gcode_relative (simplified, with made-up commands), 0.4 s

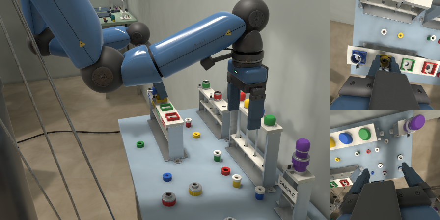R 519 -276 247, 0 0 -100, 0 -100 0, 94. L 415 128 158, 30 0 -95, 0 -100 0, 29. Base. Camera 191 -887 584, 20 88 -43, 97 -24 -4

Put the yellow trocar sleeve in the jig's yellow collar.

T2 G91 G1 X0.0 Y0.0 Z0.0 A0.0 B0.0 C0.0 S41.7
